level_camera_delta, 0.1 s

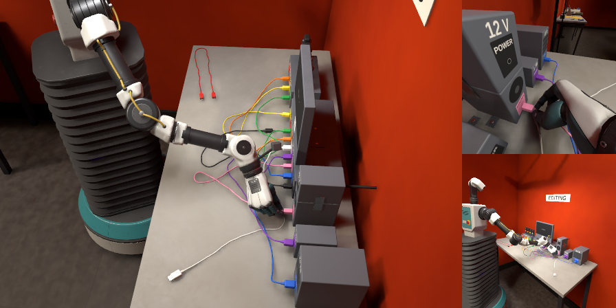R 145 1054 749, 57 82 -4, -9 1 -100, 0, tips 15 40 123, 17 55 125, 6 44 66, -10 40 59, -21 40 53. Base. Camera 1089, 0 73 68, 100 0 0

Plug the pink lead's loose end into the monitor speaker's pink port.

R505497501502502498500t503521491i504477489m500500497r500501499l500500499 B500500500
